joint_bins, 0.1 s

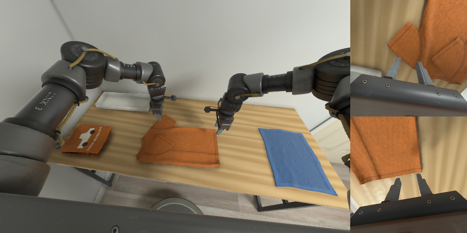R joints 99 22 -123 97 -58 3 75, 534 -192 85, 3 1 -100, 100 0 3, 42. L joints 96 9 -122 75 -61 12 -113, 600 137 86, 3 0 -100, -100 0 -3, 42. Torso joints 724. Base. Head 5 50. Camera 127 7 656, 64 5 -77, 9 -100 0

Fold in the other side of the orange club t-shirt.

126 126 127 117 128 134 121 97 124 119 123 106 128 140 118 97 128 128 128 128 128 128
